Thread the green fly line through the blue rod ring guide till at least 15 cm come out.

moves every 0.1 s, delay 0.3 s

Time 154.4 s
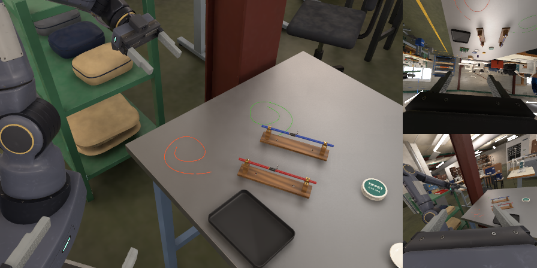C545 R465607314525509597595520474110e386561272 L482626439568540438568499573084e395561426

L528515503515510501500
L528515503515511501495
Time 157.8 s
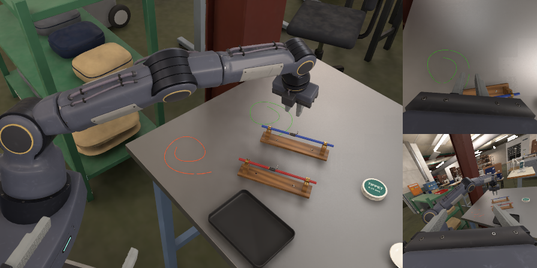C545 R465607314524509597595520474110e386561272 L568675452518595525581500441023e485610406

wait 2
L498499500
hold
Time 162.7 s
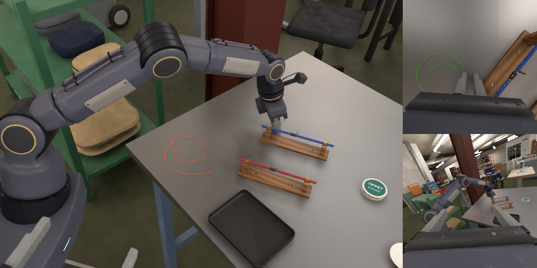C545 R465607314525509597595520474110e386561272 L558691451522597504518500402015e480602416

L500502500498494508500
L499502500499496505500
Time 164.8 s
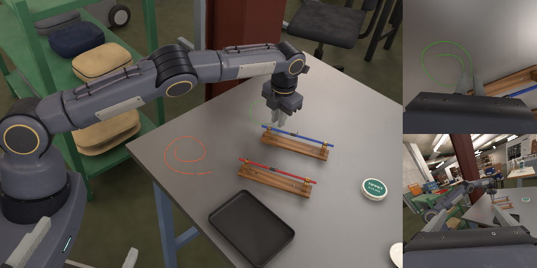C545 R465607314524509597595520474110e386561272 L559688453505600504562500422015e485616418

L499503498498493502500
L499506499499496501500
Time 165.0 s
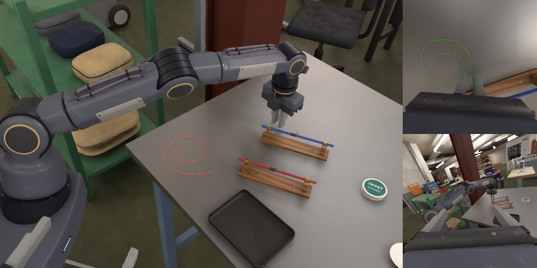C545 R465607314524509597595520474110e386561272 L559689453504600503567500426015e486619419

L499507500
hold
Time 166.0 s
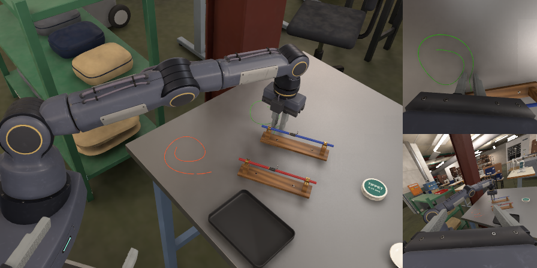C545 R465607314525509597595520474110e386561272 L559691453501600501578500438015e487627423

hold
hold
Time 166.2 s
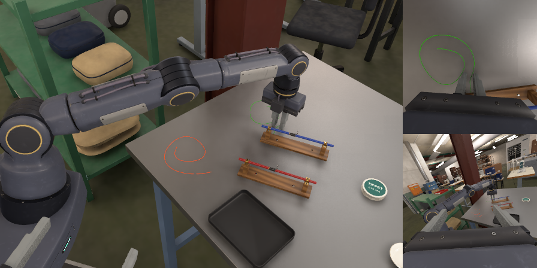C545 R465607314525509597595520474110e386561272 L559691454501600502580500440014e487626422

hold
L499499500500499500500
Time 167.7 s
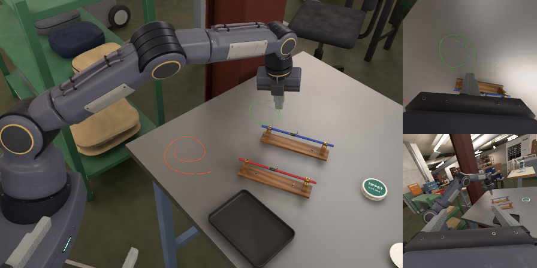C545 R465607314524509597595520474110e386561272 L557672453518598510596484479000e479598410

L496499494502483492500
L496499493502483492500
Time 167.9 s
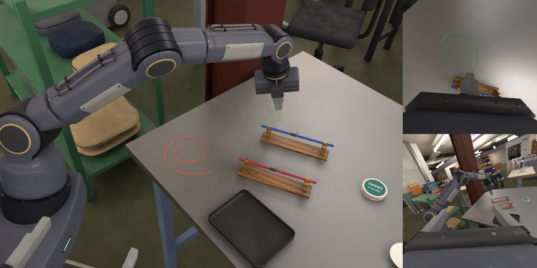C545 R465607314524509597595520474110e386561272 L556671451523596514597478492000e477594406

L496499493502482492500
L497499494502482492500
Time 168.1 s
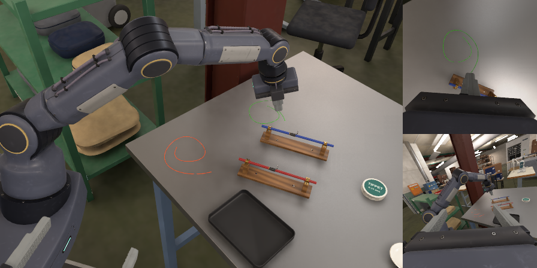C545 R465607314524509597595520474110e386561272 L556671450526595517596473503000e476592402

L496499494501483492500
L496500494501483492500
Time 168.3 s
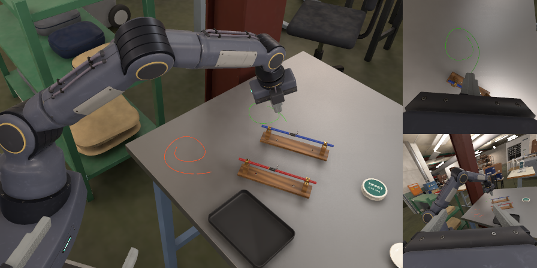C545 R465607314524509597595520474110e386561272 L555671449529593522593467515000e475590398

L495501494502483492500
L496504492502483492500
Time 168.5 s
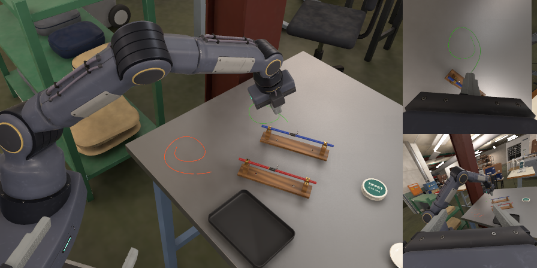C545 R465607314524509597595520474110e386561272 L555671447532591527588461527000e474589393

L496505492502484492500
L499506493501488494500
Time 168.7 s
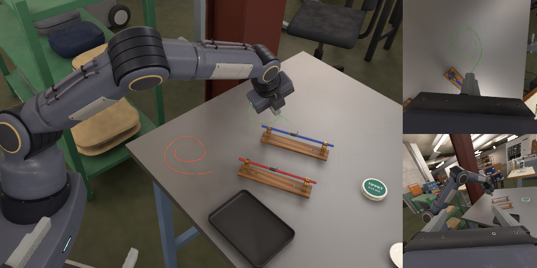C545 R465607314524509597595520474110e386561272 L554671446533589532582456537000e474589388

L502507493501492496500
L506508493
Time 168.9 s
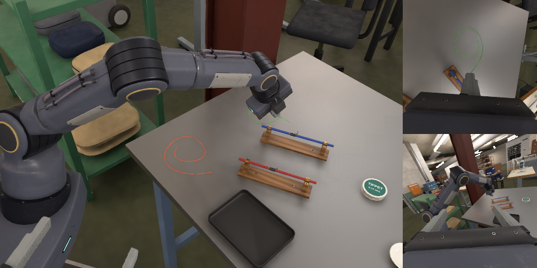C545 R465607314524509597595520474110e386561272 L553672445534586537574451546000e474591382

L507507493500499500500
L505504497
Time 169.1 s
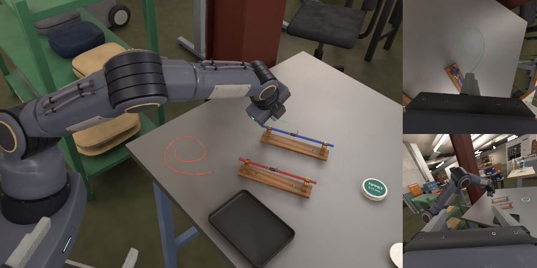C545 R465607314524509597595520474110e386561272 L553673443534584541567447552000e474593377

L501501499
hold
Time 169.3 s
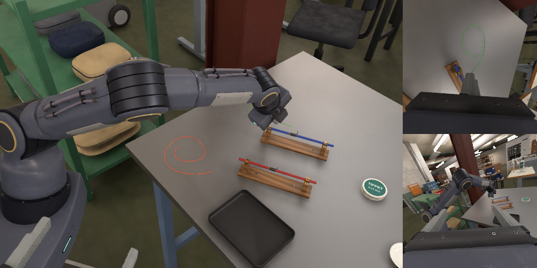C545 R465607314524509597595520474110e386561272 L555675442534583543564446554000e475596375

hold
L501499499
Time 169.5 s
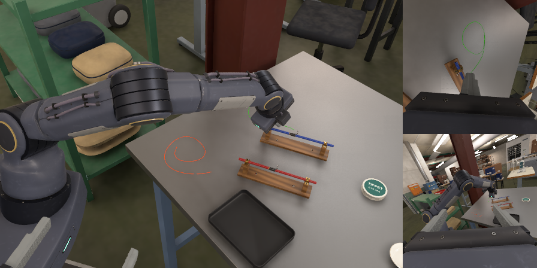C545 R465607314524509597595520474110e386561272 L556676441534584543564446555000e476597375

L503499497
L503499496
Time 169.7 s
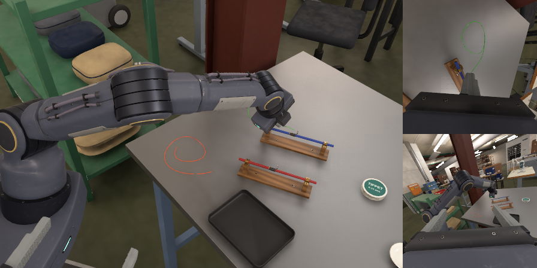C545 R465607314524509597595520474110e386561272 L556676441534584543564446555000e476597375

L503499497
L503499497
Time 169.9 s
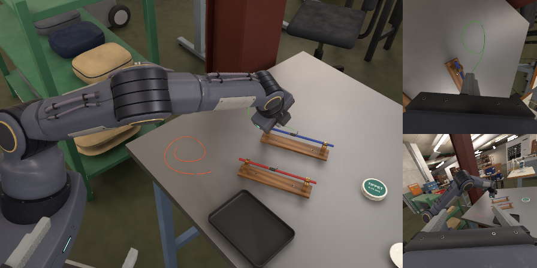C545 R465607314524509597595520474110e386561272 L556676440534584543564446555000e476598375

L504499497
L505499496
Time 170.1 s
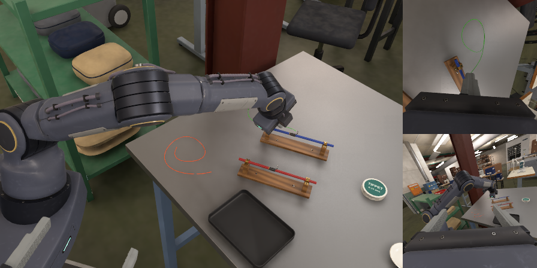C545 R465607314524509597595520474110e386561272 L557676440534584543564446555000e476598374

L507500496
L509500495
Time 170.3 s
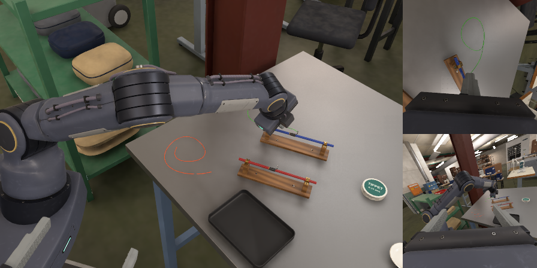C545 R465607314524509597595520474110e386561272 L558676439534584543564446555000e476599374

L510500494
L510499494
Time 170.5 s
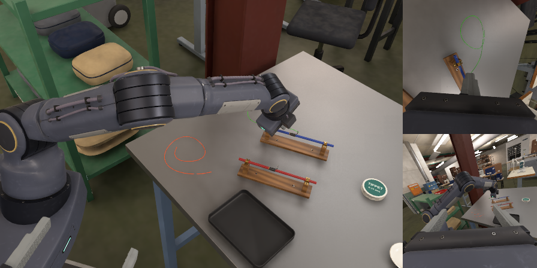C545 R465607314524509597595520474110e386561272 L559676438534584543564446555000e477600374

L509499494
hold
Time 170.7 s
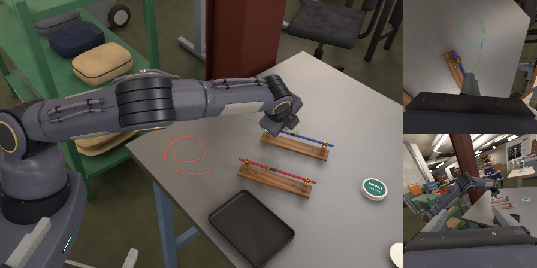C545 R465607314524509597595520474110e386561272 L561676437534584543564446555000e478601374

L501499499
hold
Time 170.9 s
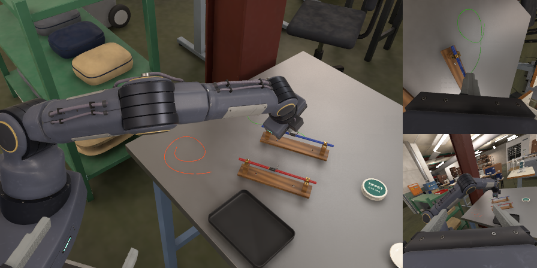C545 R465607314524509597595520474110e386561272 L563677436534584543564446555000e479603374

hold
L499499500500500500520
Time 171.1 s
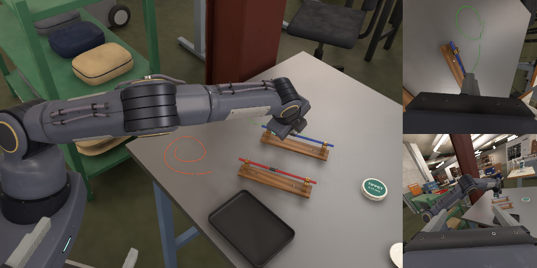C545 R465607314524509597595520474110e386561272 L565676435534584543564446555000e479604374

hold
hold
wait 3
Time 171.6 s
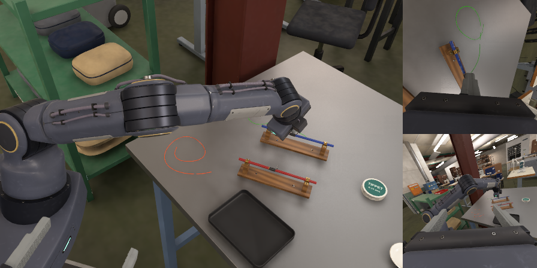C545 R465607314524509597595520474110e386561272 L565676435534584543564446555000e479604374

hold
hold
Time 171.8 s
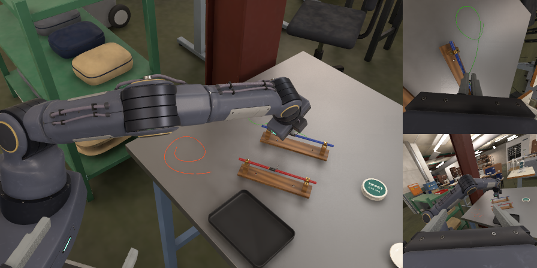C545 R465607314524509597595520474110e386561272 L565676435534584543564446555012e479604374

hold
hold
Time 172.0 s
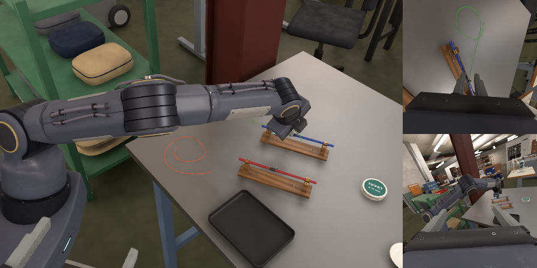C545 R465607314524509597595520474110e386561272 L565676435534584543564446555020e479604374

L501500499501502499500
L502500498503505499500
L502501496505508499500
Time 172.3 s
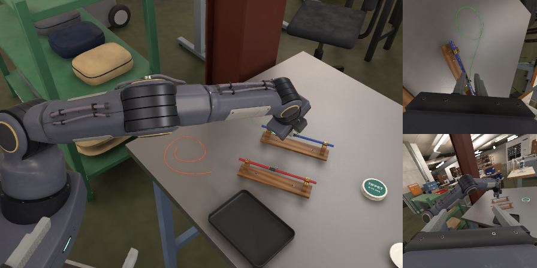C545 R465607314524509597595520474110e386561272 L565676435534584543564446555020e479604374

L503501495506510498500
L503501495506510498500
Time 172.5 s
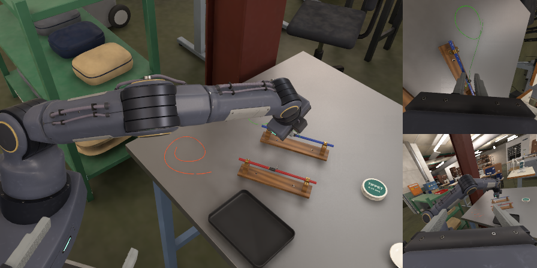C545 R465607314524509597595520474110e386561272 L565677434535583543565445553020e479604374

L503501496506510498500
L504501495507510498500
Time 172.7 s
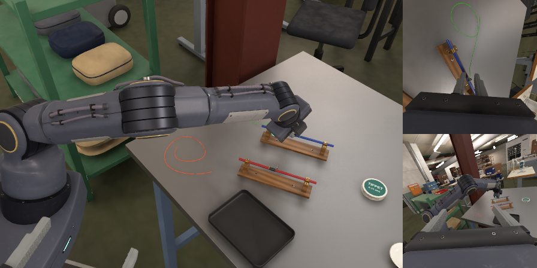C545 R465607314524509597595520474110e386561272 L566677434538581544568443546020e479604373

L504501495507510498500
L503502495506510499500
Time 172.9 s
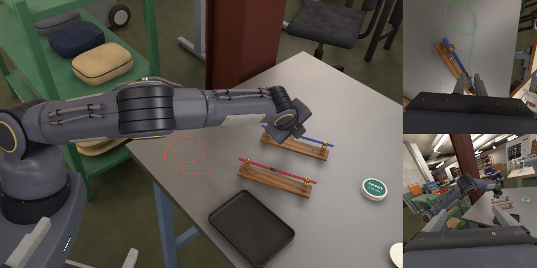C545 R465607314524509597595520474110e386561272 L567677433543579545570440538020e478603371

L503501496506510499500
L502501496505508499500
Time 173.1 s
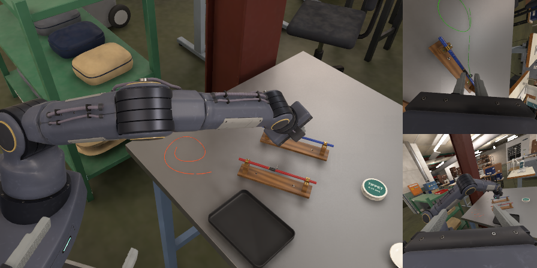C545 R465607314524509597595520474110e386561272 L568678431547576545572437530020e477603370

L502500497503505499500
L501500499501503499500
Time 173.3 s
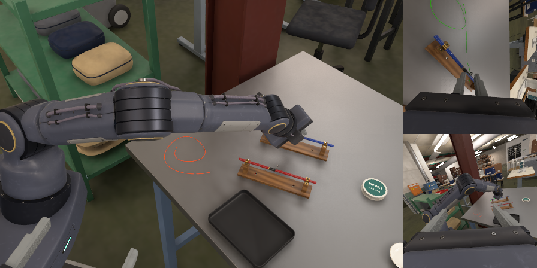C545 R465607314524509597595520474110e386561272 L569678430551573545573436522020e477602370

L500499500
hold
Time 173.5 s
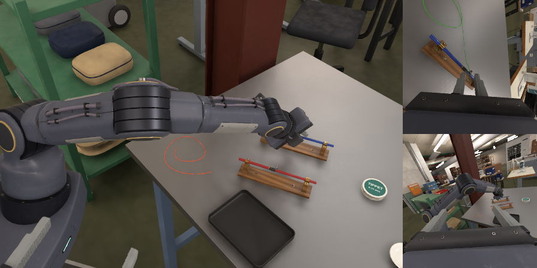C545 R465607314524509597595520474110e386561272 L570679430554571545574435516020e476602369

hold
L499499500500500500480
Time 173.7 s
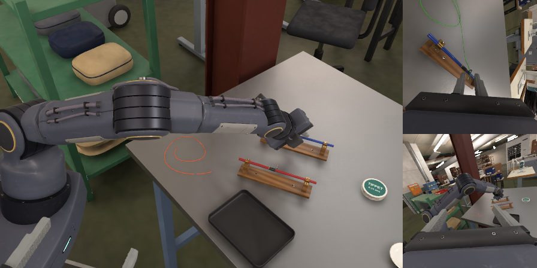C545 R465607314524509597595520474110e386561272 L570679429555571544574434514020e476601370

hold
hold
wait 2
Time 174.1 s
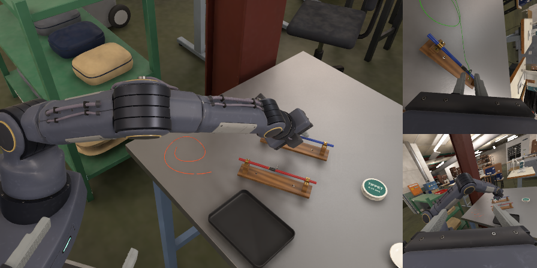C545 R465607314524509597595520474110e386561272 L570679429555571544574434514020e476601370

hold
L500498500499499499500
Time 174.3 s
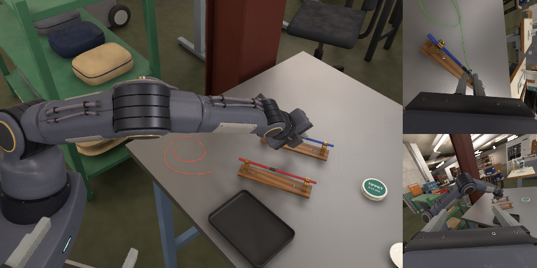C545 R465607314524509597595520474110e386561272 L570679429555571544574434514006e476601370

L503497498496499498500
L506496497494499497500
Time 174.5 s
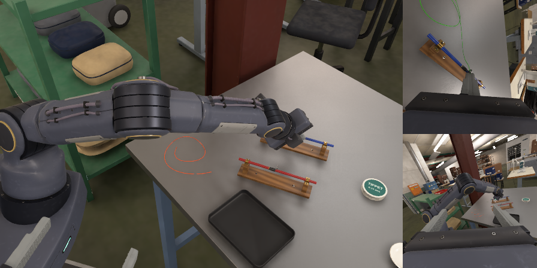C545 R465607314524509597595520474110e386561272 L570679429555571544574434514000e476601370

L506496496493499497500
L506497496493498497500
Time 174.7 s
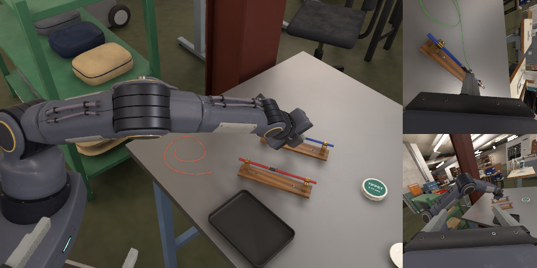C545 R465607314524509597595520474110e386561272 L570678429555571544573434515000e476601370

L507495496492498497500
L507495495493499497500
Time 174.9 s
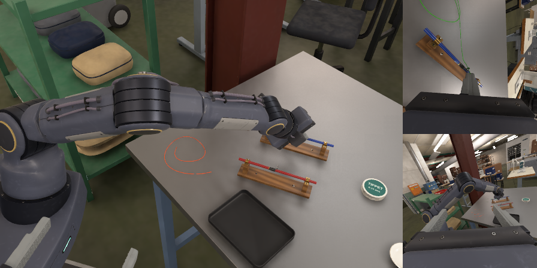C545 R465607314524509597595520474110e386561272 L572678428557572541572433519000e476600372

L507495496493499497500
L508496494492499497500
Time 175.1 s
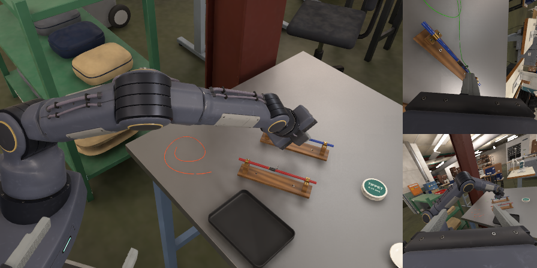C545 R465607314524509597595520474110e386561272 L573677428557572539570432522000e477599374

L510496493492498496500
L514497489491498496500
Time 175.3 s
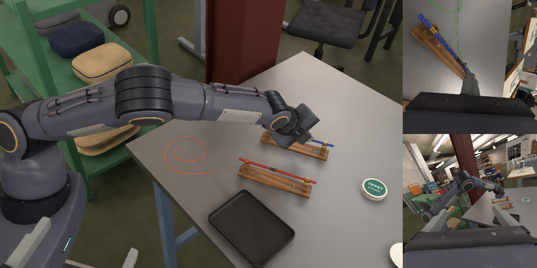C545 R465607314524509597595520474110e386561272 L575676426559573534568432527000e477598376

L520497485489498495500
L524498482488498495500
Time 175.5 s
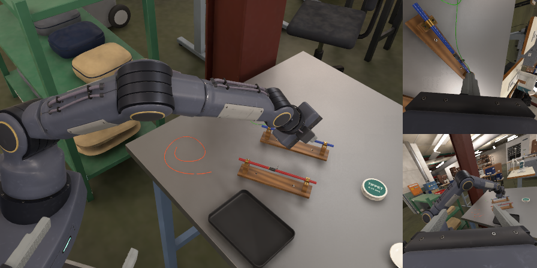C545 R465607314524509597595520474110e386561272 L577676425560574531567433532000e477598378

L525498481488498495500
L526498479488498494500
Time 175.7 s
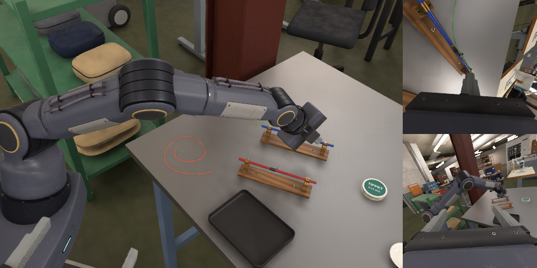C545 R465607314524509597595520474110e386561272 L580675423562574527564433538000e478598380

L525497480487498494500
L524499481488498495500
